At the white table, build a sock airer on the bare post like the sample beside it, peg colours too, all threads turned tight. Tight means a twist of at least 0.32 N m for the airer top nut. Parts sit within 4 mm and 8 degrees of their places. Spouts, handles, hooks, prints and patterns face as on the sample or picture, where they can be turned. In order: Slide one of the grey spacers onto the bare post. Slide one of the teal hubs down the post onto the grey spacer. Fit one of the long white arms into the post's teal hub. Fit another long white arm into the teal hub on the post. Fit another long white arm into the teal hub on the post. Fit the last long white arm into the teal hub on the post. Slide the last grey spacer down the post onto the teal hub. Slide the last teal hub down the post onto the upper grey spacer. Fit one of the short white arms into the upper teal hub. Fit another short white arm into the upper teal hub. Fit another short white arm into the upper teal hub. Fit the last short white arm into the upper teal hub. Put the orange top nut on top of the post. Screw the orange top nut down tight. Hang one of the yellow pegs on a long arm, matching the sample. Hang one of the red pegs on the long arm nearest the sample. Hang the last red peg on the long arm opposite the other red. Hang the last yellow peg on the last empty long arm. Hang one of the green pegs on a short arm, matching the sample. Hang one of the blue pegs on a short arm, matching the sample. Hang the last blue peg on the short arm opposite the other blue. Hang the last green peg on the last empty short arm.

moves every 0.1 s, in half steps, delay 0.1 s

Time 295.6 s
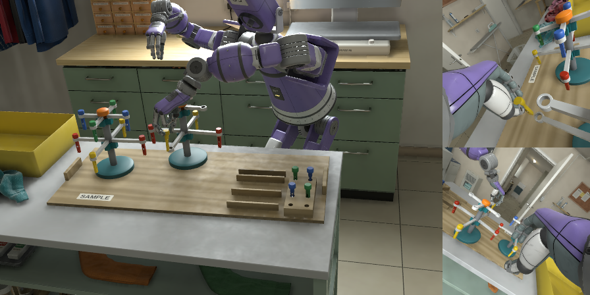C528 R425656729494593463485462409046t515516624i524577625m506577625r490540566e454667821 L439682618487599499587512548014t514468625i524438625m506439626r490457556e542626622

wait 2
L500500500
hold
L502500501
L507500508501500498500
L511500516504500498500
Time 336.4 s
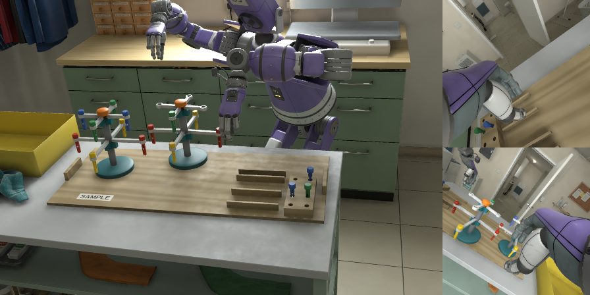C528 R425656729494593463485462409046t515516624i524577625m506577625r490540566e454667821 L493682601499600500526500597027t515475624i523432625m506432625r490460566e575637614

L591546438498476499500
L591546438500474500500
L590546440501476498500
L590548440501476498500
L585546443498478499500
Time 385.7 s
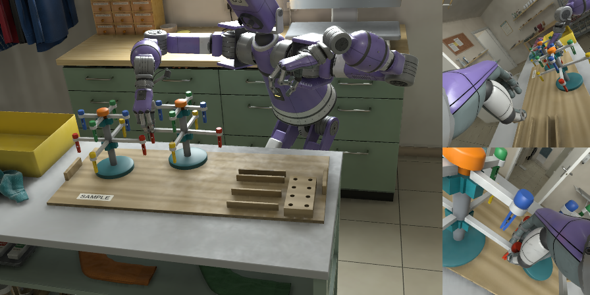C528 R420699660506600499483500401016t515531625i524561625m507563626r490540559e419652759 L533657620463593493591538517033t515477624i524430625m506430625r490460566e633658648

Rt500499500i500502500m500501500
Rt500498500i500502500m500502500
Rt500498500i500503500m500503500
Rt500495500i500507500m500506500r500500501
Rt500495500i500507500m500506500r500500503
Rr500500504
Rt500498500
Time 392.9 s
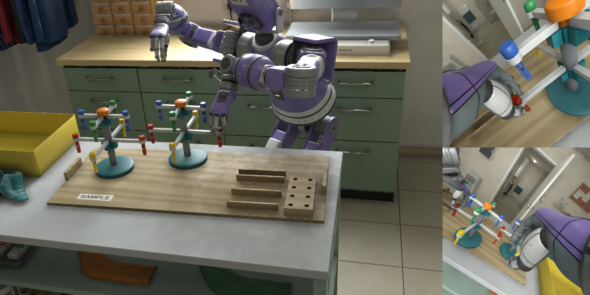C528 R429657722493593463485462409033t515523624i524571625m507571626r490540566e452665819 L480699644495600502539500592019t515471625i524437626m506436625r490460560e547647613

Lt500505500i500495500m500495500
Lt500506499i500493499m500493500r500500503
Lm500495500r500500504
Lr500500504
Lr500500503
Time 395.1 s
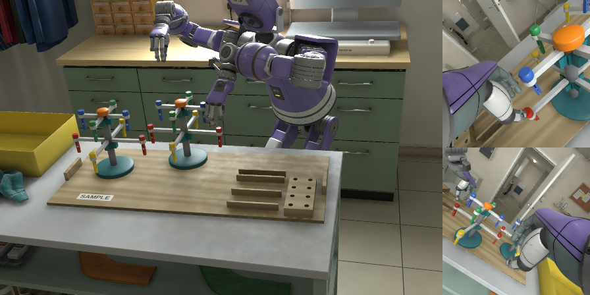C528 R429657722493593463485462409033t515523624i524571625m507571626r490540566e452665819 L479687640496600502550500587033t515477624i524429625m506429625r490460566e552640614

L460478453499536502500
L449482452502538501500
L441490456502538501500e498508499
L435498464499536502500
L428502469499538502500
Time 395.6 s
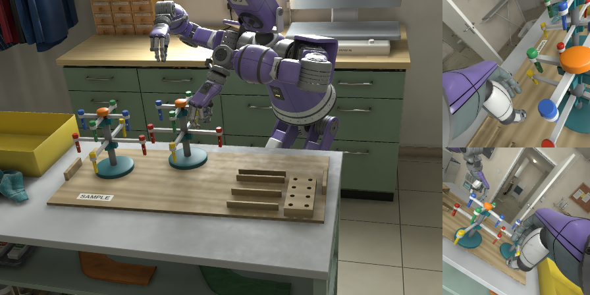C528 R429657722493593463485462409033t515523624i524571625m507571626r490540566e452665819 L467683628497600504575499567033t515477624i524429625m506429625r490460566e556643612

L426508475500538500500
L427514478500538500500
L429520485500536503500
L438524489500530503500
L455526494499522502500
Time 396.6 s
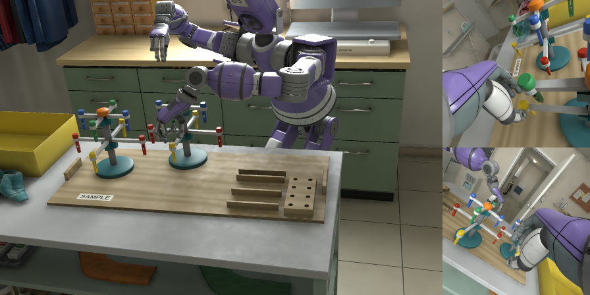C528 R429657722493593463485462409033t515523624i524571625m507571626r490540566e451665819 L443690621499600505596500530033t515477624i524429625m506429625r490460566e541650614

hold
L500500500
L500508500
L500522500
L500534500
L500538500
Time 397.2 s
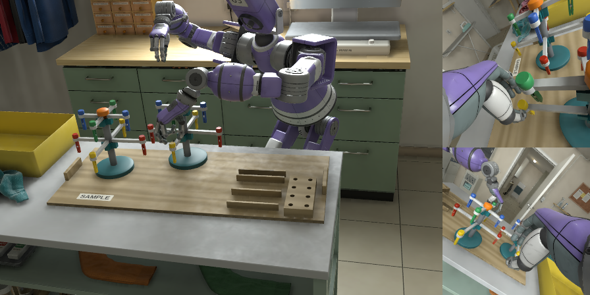C528 R429657722493593463485462409033t515523624i524571625m507571626r490540566e451665819 L443692621498600505595500530033t515477624i524429625m506429625r490460566e541651614

L500530500
L500518500
L498508499t500496500i499504500m500505500
hold
L500502500t500496500i500504500
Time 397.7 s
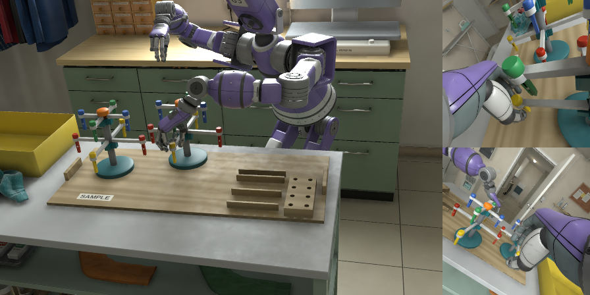C528 R429657722493593463485462409033t515523624i524571625m507571626r490540566e451665819 L443698621499600505595500530032t515477624i524430625m506430625r490460566e541654614

Lt500496500i500504500m500505500
Li500504500m500505500
Lt500497500i500504500
Lt500497500i500504500m500499500
Lt500501500i500504500m500499500
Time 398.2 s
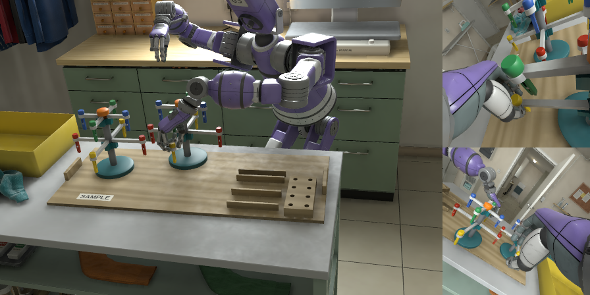C528 R429657722493593463485462409033t515523624i524571625m507571626r490540566e451665819 L442698621499600505595500530020t515471624i524436625m506437625r490460566e541654614

Lt500499500i499500500m500501500
Lt501495499i499502499m500504499r500500499
Lt501493498r500500497
Lt501495499
L497502500t501495499m500503499r500500497
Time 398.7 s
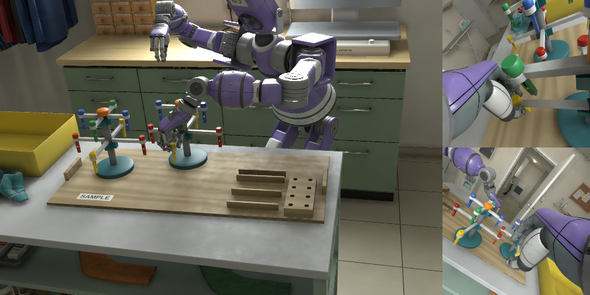C528 R429657722493593463485462409033t515523624i524571625m507571626r490540566e451665819 L443699621499600505595500530018t515471624i523438625m506437625r490460565e541654614

Lt500494499m500504499r500500497
L497502500t500493498i500503499
Lt500496499i500501499m500502499r500500499
Lt501500500i500499500m500499500r500500502
Lt500501500
Lt500502500i500498500m500498500
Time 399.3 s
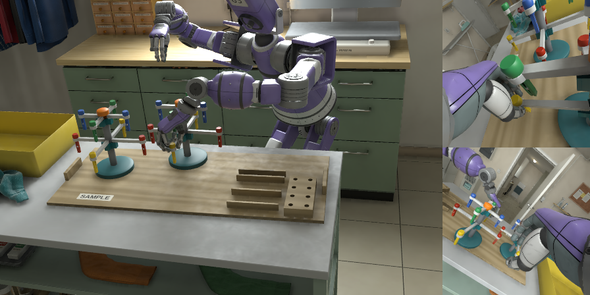C528 R429657722493593463485462409033t515523624i524571625m507571626r490540566e451665819 L442699621499600505595500530019t515471624i523437625m507437625r490460561e541655614

Lt500503500i500498500m500498500
Lt500503500i500497500m500497500
Lt500504500i500494500m500494500r500500501
Lr500500502
Lr500500503
hold
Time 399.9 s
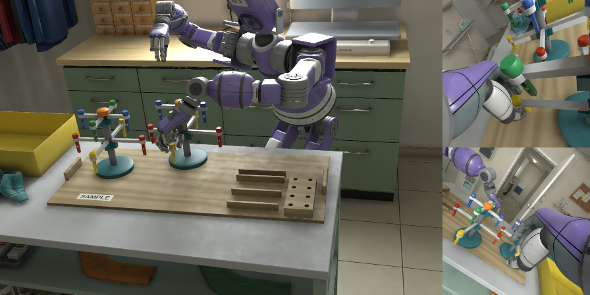C528 R429657722493593463485462409033t515523624i524571625m507571626r490540566e451665819 L442699621499600505595500530030t515476624i523431625m507431625r490460563e541655614

hold
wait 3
L500490500
L500472500
L500460500
L500458500e500476503
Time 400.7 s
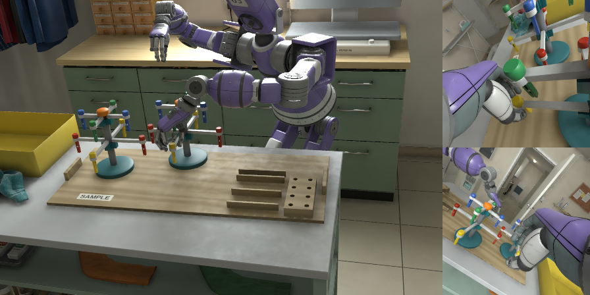C528 R429657722493593463485462409033t515523624i524571625m507571626r490540566e451665819 L442696621499600505595500530032t515476624i523430625m507430625r490460566e541654614

L500466500e500480503
L500482500e498484503
Le500498500
hold
hold
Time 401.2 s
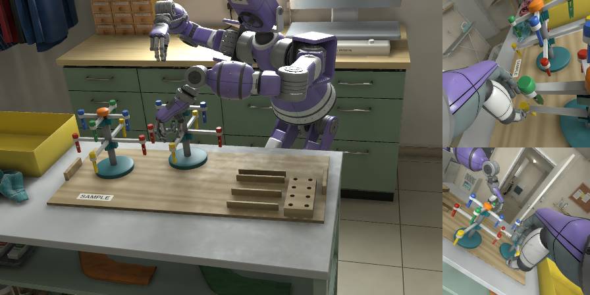C528 R429656722493593463485462409033t515523624i524571625m507571626r490540566e452665819 L442689621498600505595500530032t515476624i523430625m507430625r490460566e540649615

hold
hold
L513490500499500502500
L530476500498502506500
L554464501497502508500
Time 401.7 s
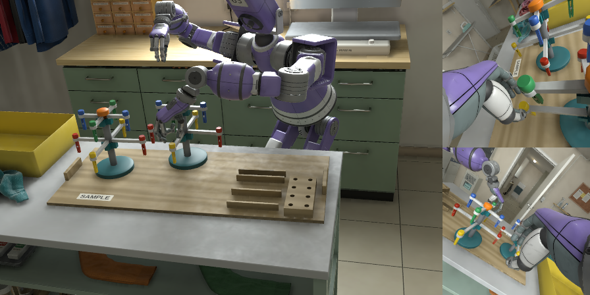C528 R429657722493593463485462409033t515523624i524571625m507571626r490540566e451665819 L443689621498600505595500530032t515476624i523430625m507430625r490460566e541650614

L576462502496502509500
L592462501496504509500
L603464499497504510500e610494490
L606464499497504510500e611494498
R500500500 L604466500496504509500e611502505
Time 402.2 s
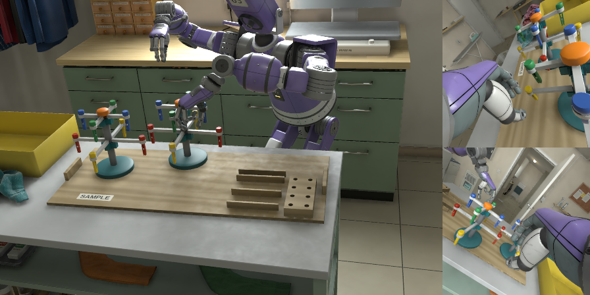C528 R429657722493593463485462409033t515523624i524571625m507571626r490540566e451665819 L462680621489599501596510527032t515476624i523430625m507430625r490460566e563648611

L607468500497504508500e612506514
L607470500497504508500
L607466500498504509500
L606470499498502509500
L606470499497502508500
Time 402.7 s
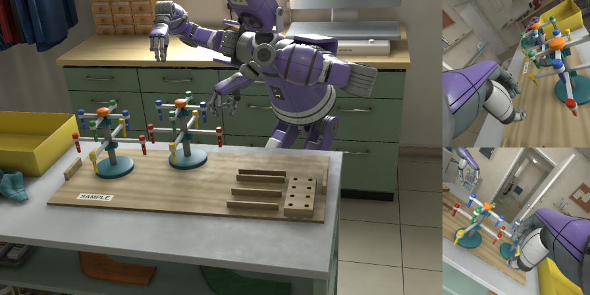C528 R429657722493593463485462409033t515523624i524571625m507571626r490540566e452665819 L489671622480598498595519524032t515476624i523430625m507430625r490460566e593650615

L607470500497504508500
L606468499497504508500
L603468499497504510500
L600468497496504512500
L592468494496504515500e569536571
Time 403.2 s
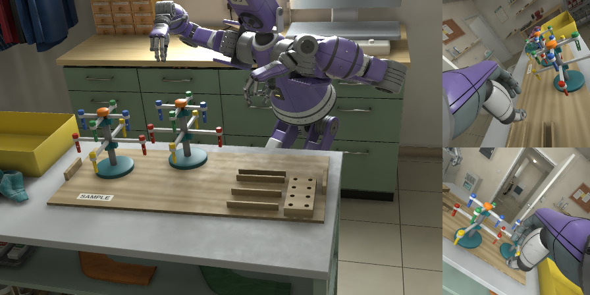C528 R429657722493593463485462409033t515523624i524571625m507571626r490540566e452665819 L516663622472596495594528521032t515476624i523430625m507430625r490460566e620656631

L570472493496504512500e545532556
L552480491498504509500e527526537
L526488495
L510496497
hold
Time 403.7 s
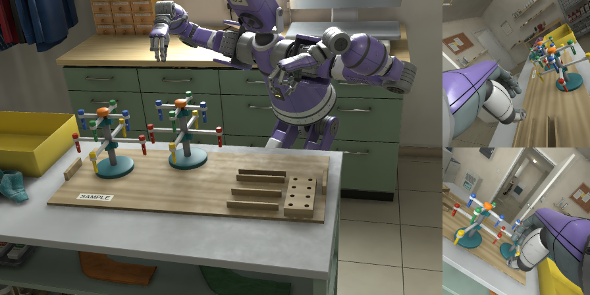C528 R429657722493593463485462409033t515523624i524571625m507571626r490540566e451665819 L533657620463593493591538517032t515476624i523430625m507430625r490460566e631663645

hold
hold
hold
hold
hold
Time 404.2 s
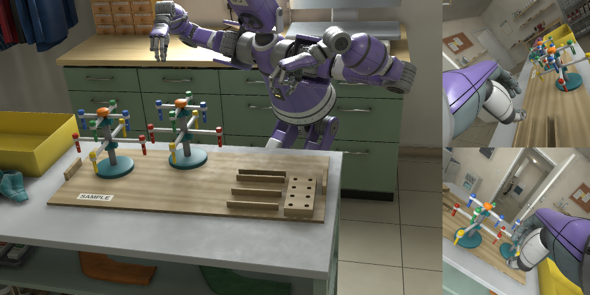C528 R429657722493593463485462409033t515523624i524571625m507571626r490540566e451665819 L533657620463593494591537517032t515476624i523430625m507430625r490460566e631663644

hold
hold
hold
hold
hold
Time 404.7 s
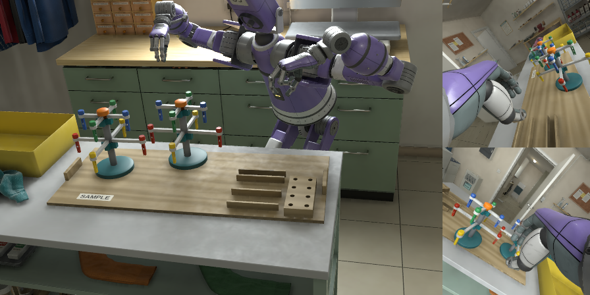C528 R429657722493593463485462409033t515523624i524571625m507571626r490540566e451665819 L533657620463593494591537517032t515476624i523430625m507430625r490460566e631663644

done
